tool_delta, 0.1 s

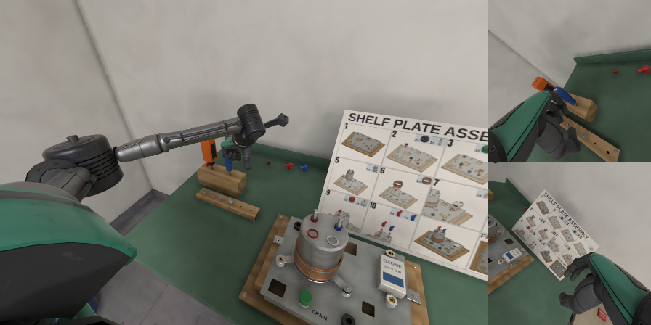R 501 171 55, 0 100 0, 25 0 97, 31, tips 15 24 124, 24 70 126, 6 70 125, -10 40 66, -22 39 59. L -23 396 531, 1 100 0, 44 0 -90, 15, tips 18 -25 106, 17 -68 107, 6 -43 74, -9 -40 65, -22 -39 60. Base. Head 34 33. Camera 580, -2 59 81, 100 4 0

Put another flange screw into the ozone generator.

R502500499500500500500t500500500i500501500m500500500r500500500l500500500 L499499500500500500499t500499500i500500500m500500500r500500500l500500500 B507479546
